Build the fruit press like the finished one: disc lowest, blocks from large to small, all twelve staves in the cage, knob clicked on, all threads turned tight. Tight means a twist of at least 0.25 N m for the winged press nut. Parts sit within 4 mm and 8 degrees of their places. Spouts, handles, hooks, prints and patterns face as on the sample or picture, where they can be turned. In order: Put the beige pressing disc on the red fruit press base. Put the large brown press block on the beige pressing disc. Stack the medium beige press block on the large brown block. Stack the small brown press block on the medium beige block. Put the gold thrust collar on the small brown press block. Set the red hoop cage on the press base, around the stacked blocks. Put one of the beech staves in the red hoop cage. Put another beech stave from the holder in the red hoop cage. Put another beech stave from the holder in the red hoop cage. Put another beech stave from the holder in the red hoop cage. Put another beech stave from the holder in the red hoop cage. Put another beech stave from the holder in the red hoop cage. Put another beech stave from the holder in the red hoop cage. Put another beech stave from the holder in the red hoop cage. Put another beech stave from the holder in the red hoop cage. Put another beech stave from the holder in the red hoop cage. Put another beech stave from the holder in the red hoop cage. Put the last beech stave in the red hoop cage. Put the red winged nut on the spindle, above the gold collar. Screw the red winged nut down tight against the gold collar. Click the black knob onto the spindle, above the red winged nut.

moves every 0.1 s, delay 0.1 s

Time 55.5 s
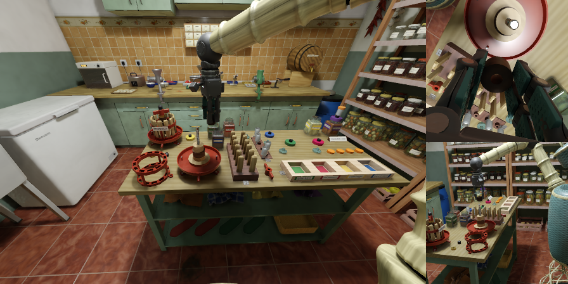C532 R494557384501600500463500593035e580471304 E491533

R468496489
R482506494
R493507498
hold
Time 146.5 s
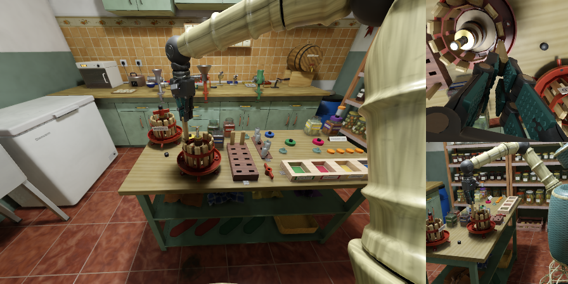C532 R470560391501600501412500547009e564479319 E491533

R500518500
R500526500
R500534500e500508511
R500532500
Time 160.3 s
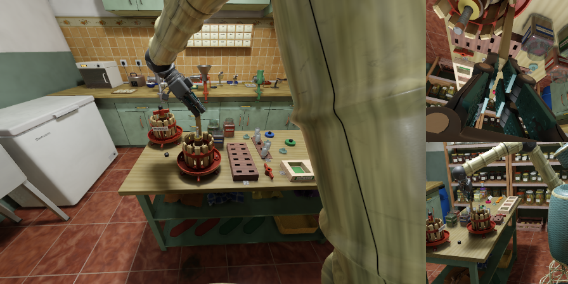C532 R483556396557582502497500600009e515472300 E491533

R500518500
R499526500e498506508
R500534500e498508511
R501533500
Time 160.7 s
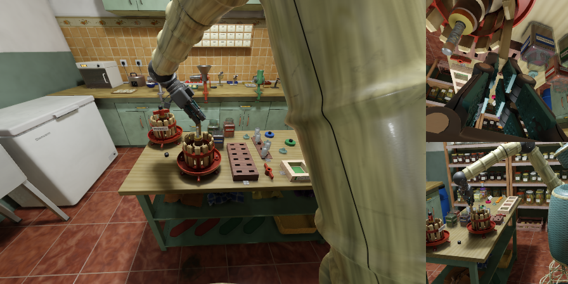C532 R483566396557582502497500600009e515473303 E491533

R500526500
R499519499
R499515500
R500509500
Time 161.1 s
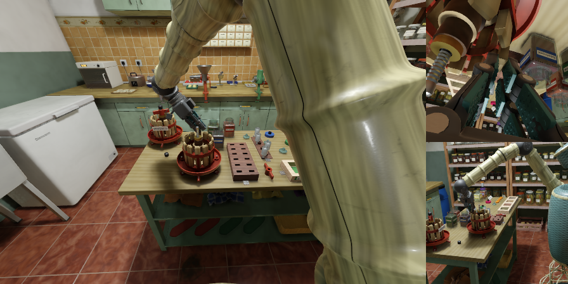C532 R483577396557582502497500600009e512476306 E491533

hold
hold
R500500500499500500515
hold
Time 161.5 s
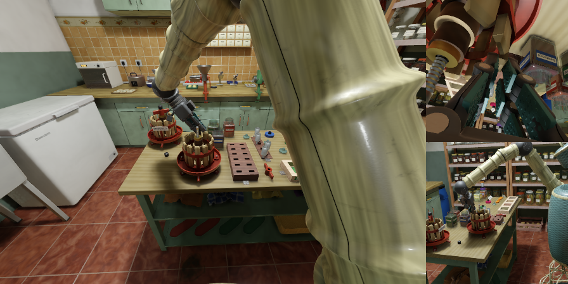C532 R483578396557582502497500600009e512477306 E491533

hold
hold
R500494499
R500485499e506495497
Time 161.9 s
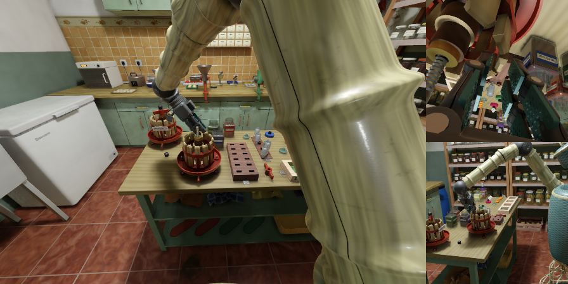C532 R483578396557582501497500600024e512477307 E491533

R502475499500497501500e512491493
R506467498500493502500e519485487
R514469495500489504500
R523480492499486506500
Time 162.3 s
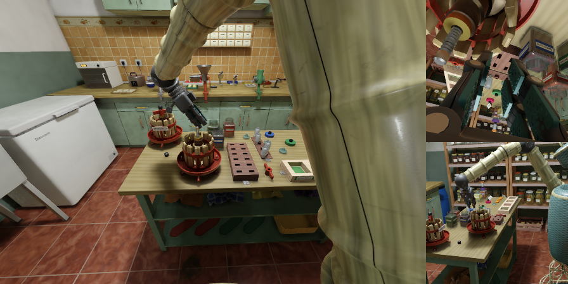C532 R485567395555584506490500599024e517473303 E491533

R530494491499483506500
R532506491498483506500e552485488
R531513489498482506500e555490493
R530517489497482506500
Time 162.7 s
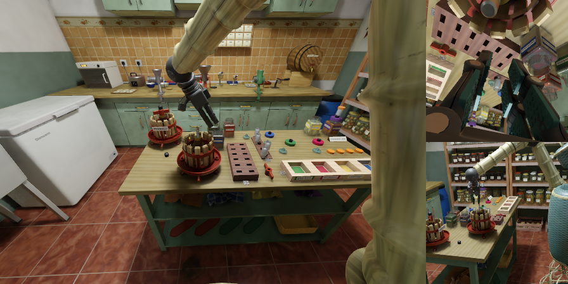C532 R498566391544588516465500594024e536465296 E491533

R530517489497483506500
R529517490496483506500
R531517490496483506522e558503499
R532517489496483505500e559507500
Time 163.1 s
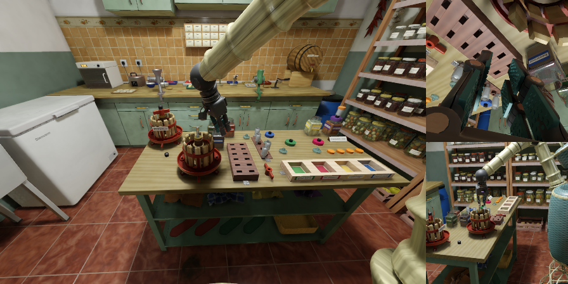C532 R511573386531593522442500581024e559463293 E491533

R531517489495483505500e558510501
R528517490495483504500e556514501
R529517490495482504500e556517501
R530517489495482504500e556520500
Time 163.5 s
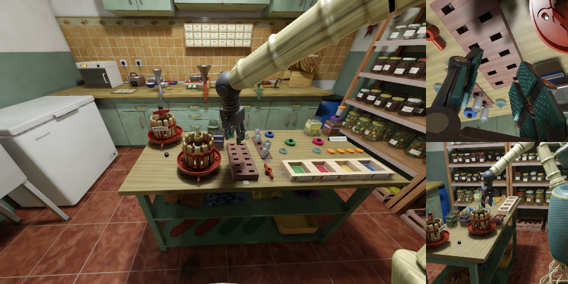C532 R524581382518596522422500563046e584467293 E491533

R531517489494483504500e555522500
R530517489494483503500e552525500
R530517489494483502500e550527500
R530517489494483502500e548529499
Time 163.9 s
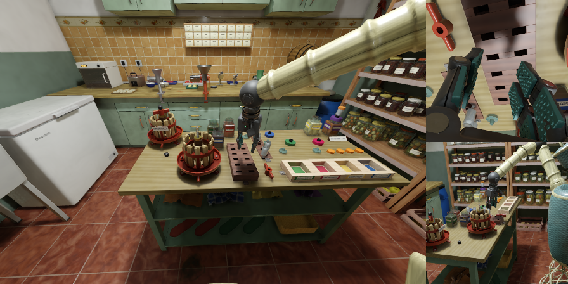C532 R537588377507598518408500540046e608476293 E491533

R530517489493483502500e545530498
R530517489493483501500e542530497
R530517489494483500500e539530496
R531517489494483500500
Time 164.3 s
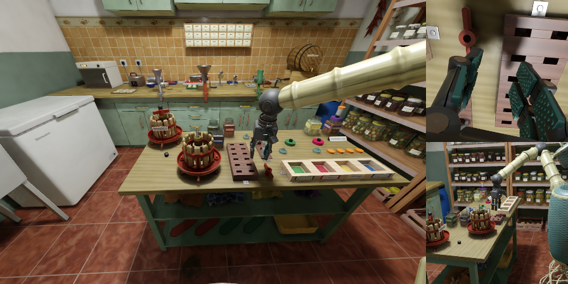C532 R551596372501600509401500515046e629490292 E491533

R528516490494484500500
R522513492494487500500
R514508494496492499500
hold
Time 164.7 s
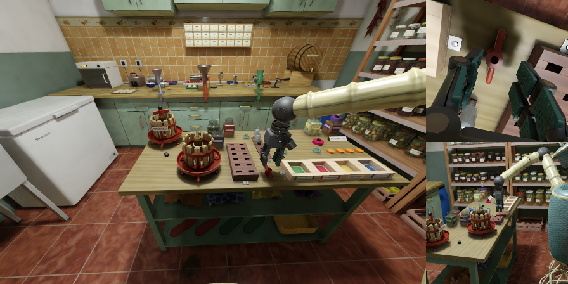C532 R562602368499600501400499493046e642501289 E491533

R501500499500499499500
hold
hold
R499513499500501500500e501505506
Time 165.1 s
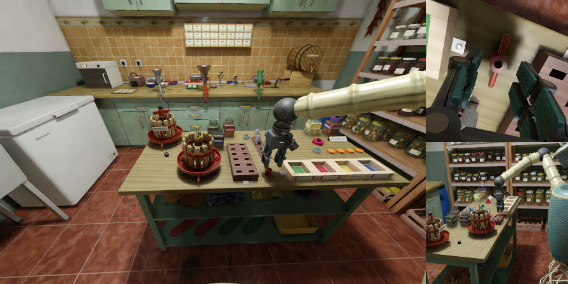C532 R563603368500600501400500491046e643502289 E491533

R498525500e500507511
R499527500e498506512
R500520500e498504509
R500511499
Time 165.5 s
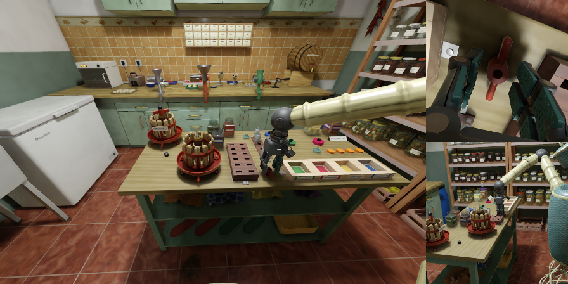C532 R563612368500600500400500492046e642504293 E491533

R499505500500500500468
R499502500
R500501500
hold
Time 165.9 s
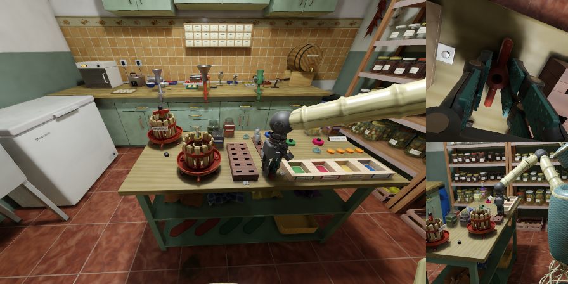C532 R563615368500600500400500492023e642504294 E491533

hold
hold
R497492500
R494483501500499500500
R487477502500492500500e497496499
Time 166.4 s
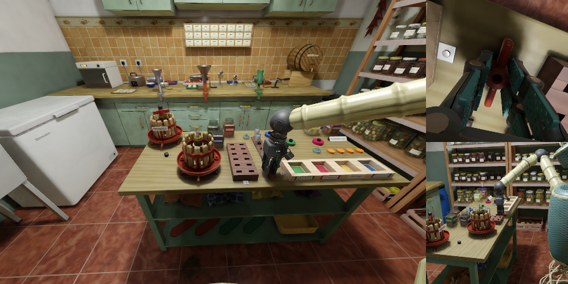C532 R562612368500600500400500492023e642504294 E491533

R481477503500485500500
R478481503500482500500
R476482503500482500500
R476482503500482500500
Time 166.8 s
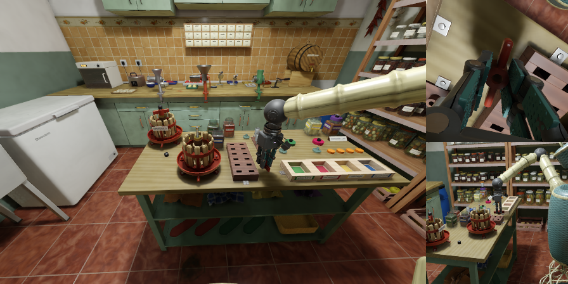C532 R554603369500600500404501470023e639501295 E491533

R476483504500482500500e491499512
R476484504500481501500
R476483503500481501500
R476482503500482500500
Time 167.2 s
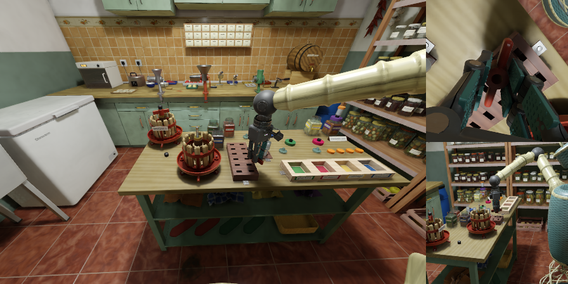C532 R544596371500600500417500445023e634500300 E491533

R476482503500482500500
R476483503500482500500
R477483504500482501500e489499512
R476483504500482501500e489500513
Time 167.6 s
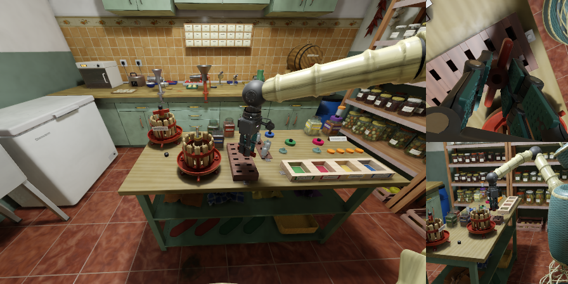C532 R533589372501600501435501424023e628497305 E491533

R476484503500482500500e487499512
R476483503500482500500
R477483503500482500500
R477483504500482500500
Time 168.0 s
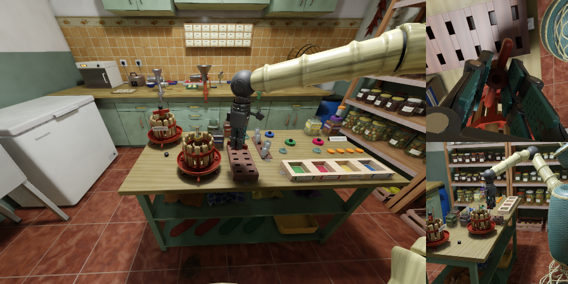C532 R523581374500600500458500409023e622497310 E491533

R476483503500482500500
R476483503500481500500
R476483503500481500500e487501512
R477483504500482501500
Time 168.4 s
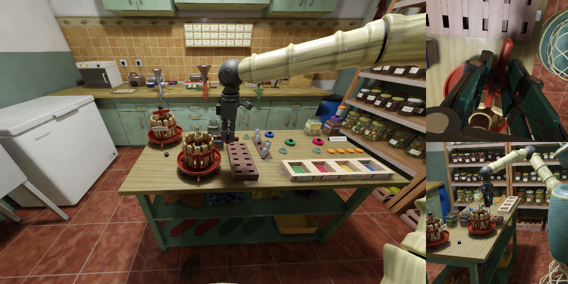C532 R513574376501600500485500401023e615495314 E491533

R476483504500482501500
R476483503500482500500
R476483503500482500500
R476483504500482500500
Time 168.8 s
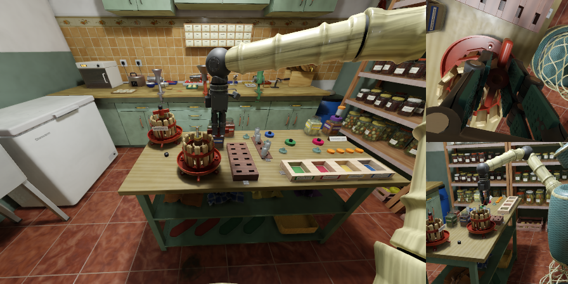C532 R503567377500600500513500401023e608495319 E491533

R477483504500482500500e483501512
R476483503500482500500
R476483503500481500500
R476482503500481501500
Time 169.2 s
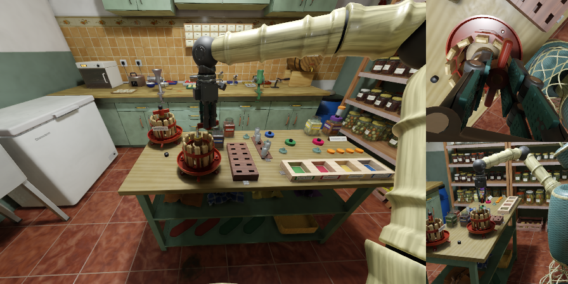C532 R492559379501600500539500408023e600494324 E491533

R477485503500483500500
R481494503500489500500
R486503502500495500500
R493504501
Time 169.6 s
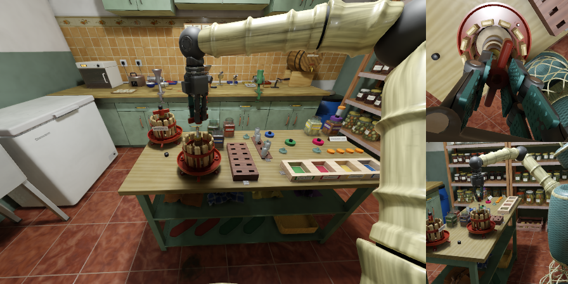C532 R483555380501600500558500418023e592494328 E491533

R498501500
hold
hold
R500505499500499500500e503505503
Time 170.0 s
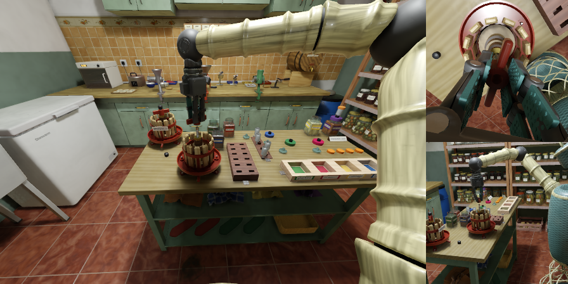C532 R482556380500600500558500419023e591494329 E491533

R500510499
R500512500500499501500
R500511500
R500514499
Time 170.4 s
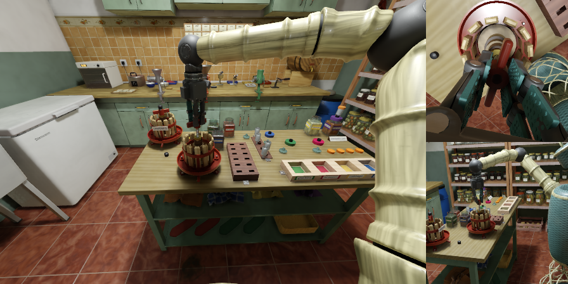C532 R482560380499600500559500419023e592496330 E491533

R500517500
R500515500
R500510500500504500500
R500505499500523500500e496493496
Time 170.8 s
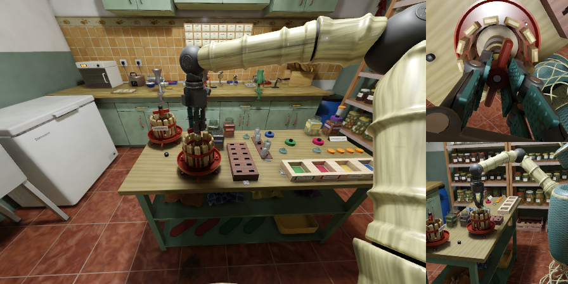C532 R482566380499600500559500419023e592498331 E491533

R500501500500544499500e491482488
R500501500500554499500
R500501500500556499500e484474479
R500501500500556499500
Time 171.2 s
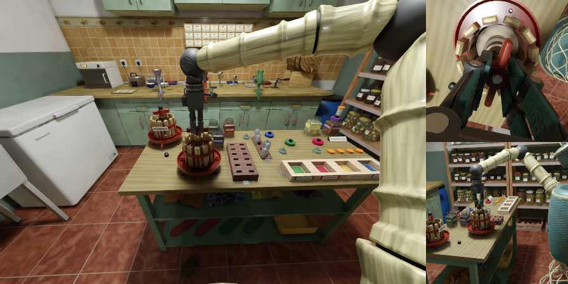C532 R482568380499600500499500400023e589492327 E491533

R500501500500556499500e480474478
R500501500500556499500
R500501500499552500500
R500501500500533500500
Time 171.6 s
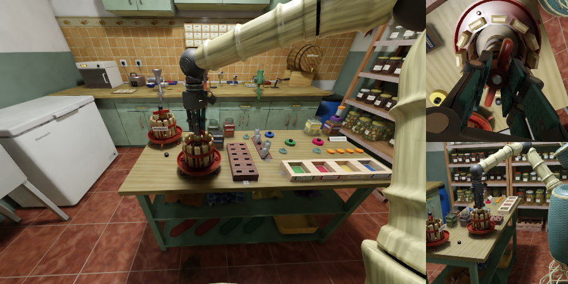C532 R482568380499600501425500434023e581480317 E491533

R500501500500511499500
hold
hold
R500501500500499500540
R500501500500499500540
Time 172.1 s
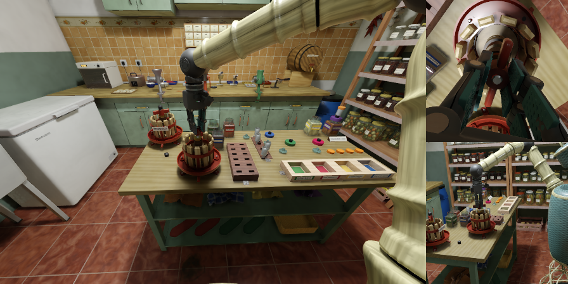C532 R482568380499600501413500450023e576476313 E491533

R500501500500500499540
R500500500500500499540
R499499499500499500522e502503502
hold
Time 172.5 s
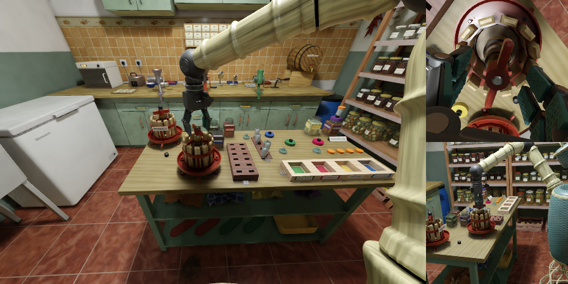C532 R482568380500600501413500450077e576476313 E491533

R500500500
hold
R499502509
R499505525
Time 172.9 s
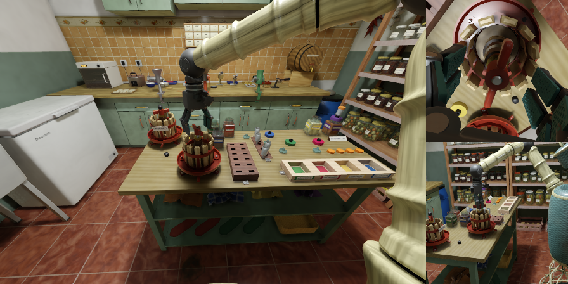C532 R482568380500600501414500449084e577477313 E491533

R498506534500498500500
R497503533500494500500e492514521
R501501527500491500500e498514519
R509500524500490500500e504513515
